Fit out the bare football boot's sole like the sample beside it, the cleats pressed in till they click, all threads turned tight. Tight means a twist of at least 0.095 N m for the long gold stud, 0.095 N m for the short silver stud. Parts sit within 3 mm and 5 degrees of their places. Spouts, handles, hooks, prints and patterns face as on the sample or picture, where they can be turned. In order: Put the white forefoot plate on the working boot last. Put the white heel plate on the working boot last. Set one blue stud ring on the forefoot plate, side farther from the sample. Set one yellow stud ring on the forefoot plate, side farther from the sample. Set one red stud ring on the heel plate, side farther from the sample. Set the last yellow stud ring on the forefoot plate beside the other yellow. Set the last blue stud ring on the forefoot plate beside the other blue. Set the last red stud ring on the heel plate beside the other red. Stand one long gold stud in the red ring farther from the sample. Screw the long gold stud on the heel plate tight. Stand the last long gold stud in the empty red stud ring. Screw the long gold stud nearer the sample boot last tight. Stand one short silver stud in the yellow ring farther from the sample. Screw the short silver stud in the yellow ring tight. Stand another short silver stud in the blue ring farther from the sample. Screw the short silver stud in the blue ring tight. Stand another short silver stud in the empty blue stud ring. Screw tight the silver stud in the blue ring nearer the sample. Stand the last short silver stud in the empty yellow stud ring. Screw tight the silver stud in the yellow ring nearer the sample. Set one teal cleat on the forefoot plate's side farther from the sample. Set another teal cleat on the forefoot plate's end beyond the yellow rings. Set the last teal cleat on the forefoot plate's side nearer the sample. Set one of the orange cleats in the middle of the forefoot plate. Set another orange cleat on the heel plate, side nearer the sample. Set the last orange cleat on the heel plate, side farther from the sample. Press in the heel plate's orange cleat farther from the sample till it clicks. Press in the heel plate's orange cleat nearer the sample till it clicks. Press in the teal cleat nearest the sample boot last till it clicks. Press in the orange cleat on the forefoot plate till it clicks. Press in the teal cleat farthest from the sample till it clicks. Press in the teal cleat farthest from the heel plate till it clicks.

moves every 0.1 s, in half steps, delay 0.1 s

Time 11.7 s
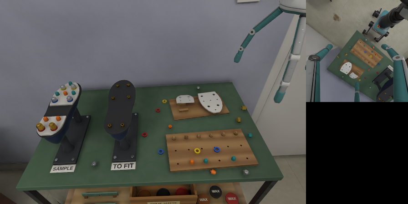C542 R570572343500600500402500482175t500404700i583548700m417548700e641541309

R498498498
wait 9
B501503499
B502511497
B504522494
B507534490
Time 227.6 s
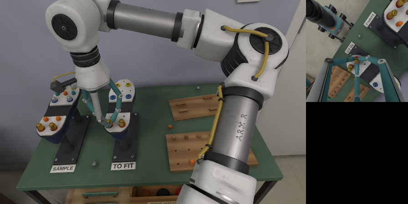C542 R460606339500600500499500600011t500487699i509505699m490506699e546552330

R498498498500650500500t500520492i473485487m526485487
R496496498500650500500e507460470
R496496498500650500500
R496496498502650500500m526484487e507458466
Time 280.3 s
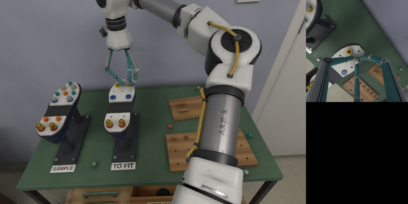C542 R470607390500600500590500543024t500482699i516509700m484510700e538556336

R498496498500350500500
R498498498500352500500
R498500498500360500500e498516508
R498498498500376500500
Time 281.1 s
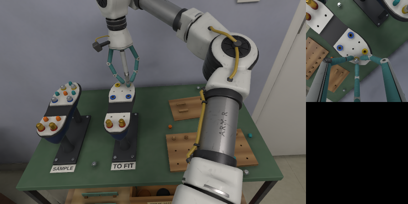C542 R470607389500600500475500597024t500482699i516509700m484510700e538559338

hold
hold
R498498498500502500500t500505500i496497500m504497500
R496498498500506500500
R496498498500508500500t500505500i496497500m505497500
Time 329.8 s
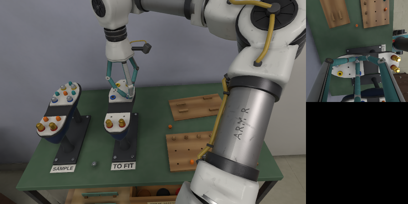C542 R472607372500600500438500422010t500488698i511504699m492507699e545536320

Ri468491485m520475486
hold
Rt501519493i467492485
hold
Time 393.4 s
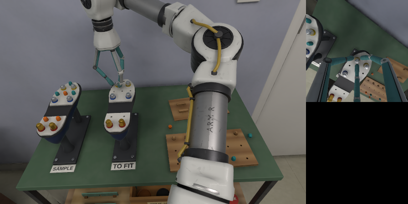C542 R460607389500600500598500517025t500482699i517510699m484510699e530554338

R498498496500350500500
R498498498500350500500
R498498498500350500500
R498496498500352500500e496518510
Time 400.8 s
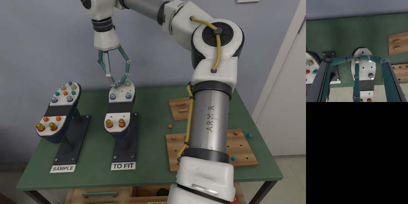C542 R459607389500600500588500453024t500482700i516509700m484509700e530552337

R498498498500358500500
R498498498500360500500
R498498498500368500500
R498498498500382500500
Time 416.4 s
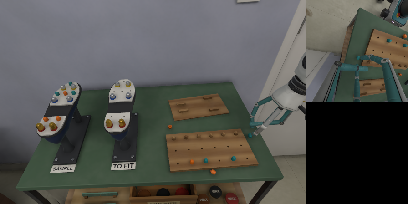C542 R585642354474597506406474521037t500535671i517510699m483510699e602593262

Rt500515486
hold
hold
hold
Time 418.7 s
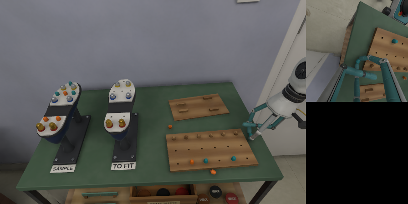C542 R583649354474596506406474522043t500553654i513507699m486507699e602595261

Rm504499499
hold
hold
hold
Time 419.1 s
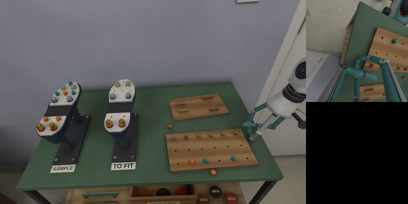C542 R583649354474596506406474522043t500553654i514507699m487507699e602595261

R498496498
hold
hold
Ri495498499m504499499
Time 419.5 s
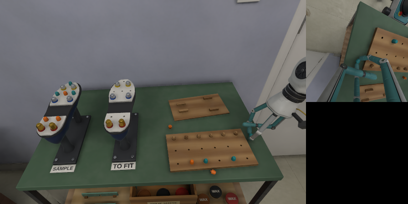C542 R583649354474597506406474522043t500553654i514507699m487507699e602595261

hold
hold
Rm505499499
Ri496499499
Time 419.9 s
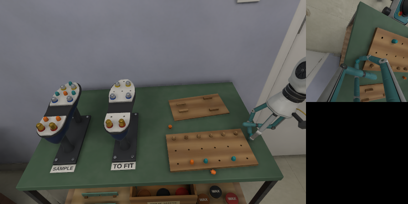C542 R583649354474597506406474522042t500553654i513506699m487506699e602595261

hold
hold
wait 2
R496484498500496498500
R492472496500490498500
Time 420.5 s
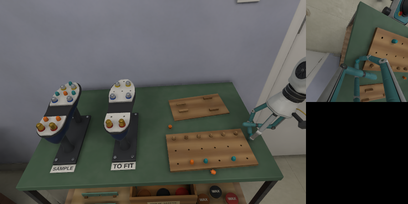C542 R583649354474597506406474522042t500553654i513506699m488506699e602595261

R482464493500480498500
R472466487500470498500
R465472483500462500500
R457478480500458500500
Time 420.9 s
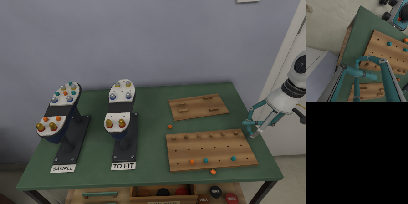C542 R581644353475597503404475511041t500553654i513506699m488506699e602594263

R453484480500456500500
R453490478500456500500
R457498480498460502500
R463506483498466502500
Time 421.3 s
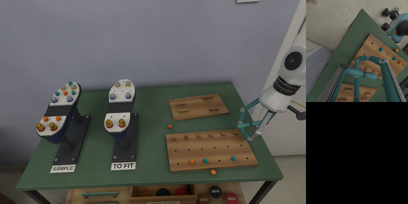C542 R574642349475597497404475488041t500553654i513507699m488506699e602592264

R472516487498476502500
R482522491500484502500
R490518494
hold
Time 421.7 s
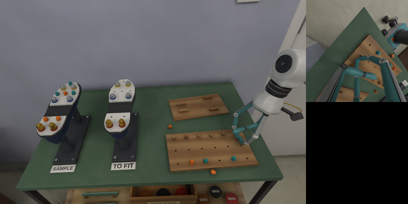C542 R570645347475597493407474475041t500553654i513506699m488506699e602592266

hold
hold
hold
Ri502501499m498501499
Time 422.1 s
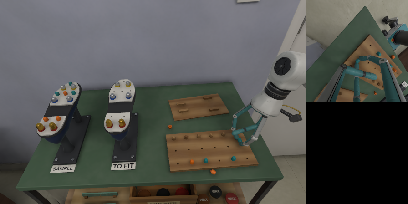C542 R570646347475596493407473474041t500553654i513507699m488506699e602592265

hold
Ri502501499
Ri503502500m497502500
Ri502501501m496503501
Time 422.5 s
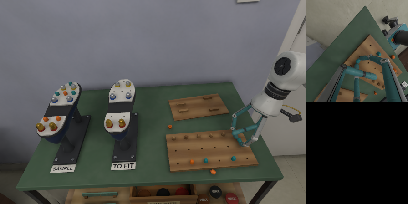C542 R570646347474596493407473474045t500553654i515508698m486507698e602592265

Ri501501501
Rm499501501
Ri500501501m500501501
hold
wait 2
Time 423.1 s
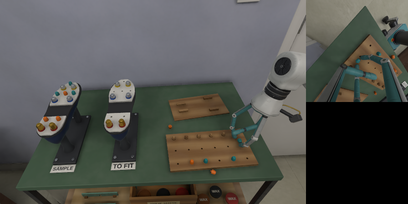C542 R570646347474596493407473474048t500553654i516509700m483510699e602592265

Ri498499500m502499500
hold
Rm502499500
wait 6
R498484498504498498500
R498472498508492498500
R496468496516482497500
R496474494522474495500
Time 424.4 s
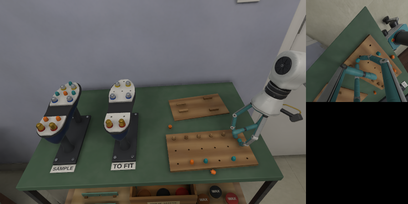C542 R570644347475597494407474473046t500553654i515509700m485509699e602592265

R496482492528466493500
R496486492532462493500
R496486494532460491500
R496486494532460489500
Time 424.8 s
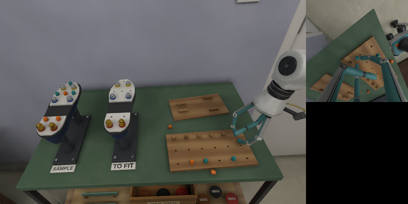C542 R570641347478598504412482455046t500553654i515509700m485509699e602595260

R496486494532460487500
R496488492533460485500
R496488492533460485500
R494488492531460483500e495536462
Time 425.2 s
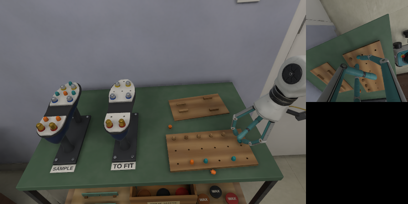C542 R570640347482597517424497435046t500553654i515509700m485509699e602599253

R494488494531462483500
R494488494531462481500
R494490494529462479500
R494490492529462477500e494522452
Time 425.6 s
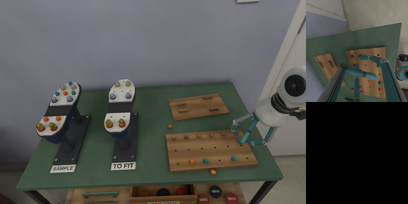C542 R569638347486595530441516421046t500553654i515509700m485509699e602604247

R492496492529462477500e490524452
R492502492529462475500
R494504494529464475500
R494508494527464473500
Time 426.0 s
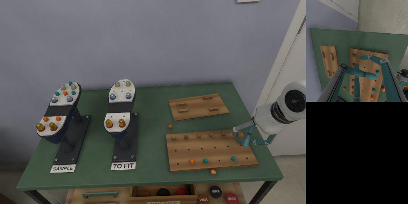C542 R569637347491590542461536415046t500553654i515509700m485509699e600609240

R494510494527466473500
R496510494525466471500
R496510494525468471500
R496512494523470473500
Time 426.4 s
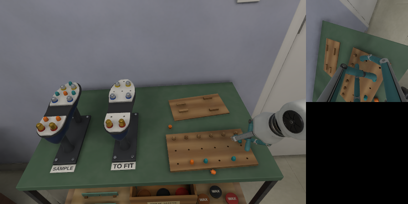C542 R569639347495584554485552416046t500553654i515509700m485509699e598614231

R496524496517480481500e477536461
R496534496508488488500e483532467
R498530498
R498518498
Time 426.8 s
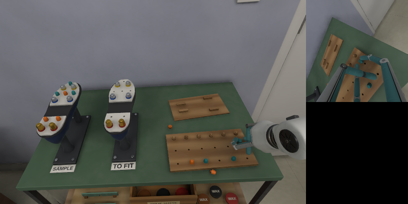C542 R569642347497579561502561421046t500553654i515509700m485509699e594620225

hold
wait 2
Ri500502499
Ri496501501m503500501
hold
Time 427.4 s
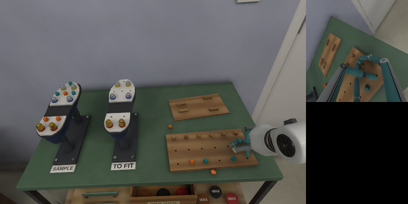C542 R569644347497579561504561421046t500553654i515508699m485508699e594621224

Ri496502501m503501501
Ri496501500m503501500
Ri496501500m504501500
hold
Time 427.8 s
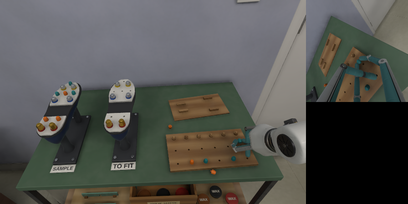C542 R569644347497579561504561421042t500553654i512507700m487507700e594621224

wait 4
R492482502502498496500
R486466504500494492500
R470454507501486482500m504497499
R456452510501478472500i497499499m504495498
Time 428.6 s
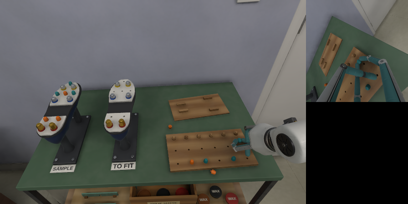C542 R568643348498579562505562422042t500553654i512508701m488509701e594620225

R443456516501472464500m503494498
R435460518499468460500i496498499m504496498e528452567
R433464520499468460500m505499499e523448579
R429468520497468460500m505502500
